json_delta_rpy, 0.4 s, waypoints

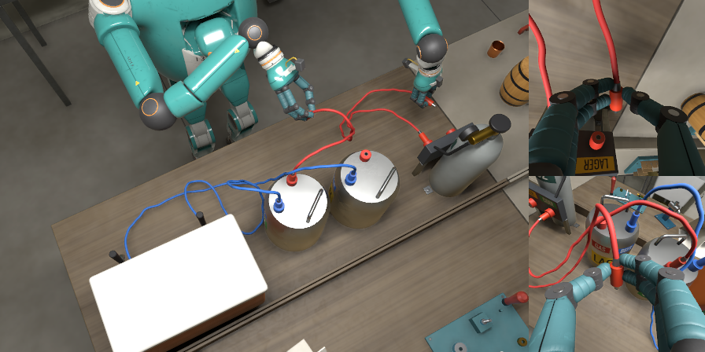R 502 103 1135, 78 26 -57, 47 -85 25, 9, tips 0 -14 145, 12 11 146, -12 13 147. L 536 497 970, 10 21 -97, -29 94 17, 9, tips 0 14 145, 12 -11 147, -12 -14 147. Base. Camera 1000 -267 2164, -35 17 -92, 45 89 0

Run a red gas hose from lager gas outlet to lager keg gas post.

{"right": {"position": {"x": 49.1, "y": 72.5, "z": 18.4}, "rotation": {"roll": 11.5, "pitch": -9.8, "yaw": -8.7}, "grip": 0.00, "thumb": {"thumb_x": 0.0, "thumb_y": 24.5, "thumb_z": -12.4}, "index": {"index_x": 0.0, "index_y": -17.6, "index_z": -8.6}, "middle": {"middle_x": 0.0, "middle_y": -21.7, "middle_z": -9.9}}, "left": {"position": {"x": 25.2, "y": 7.2, "z": -1.7}, "rotation": {"roll": 0.8, "pitch": 1.0, "yaw": -8.9}, "grip": 0.00, "thumb": {"thumb_x": 0.0, "thumb_y": -25.7, "thumb_z": -13.6}, "index": {"index_x": 0.0, "index_y": 19.7, "index_z": -9.7}, "middle": {"middle_x": 0.0, "middle_y": 20.8, "middle_z": -9.4}}, "base": {"forward": 0.1, "left": 0.0, "turn_left": 0.0}}
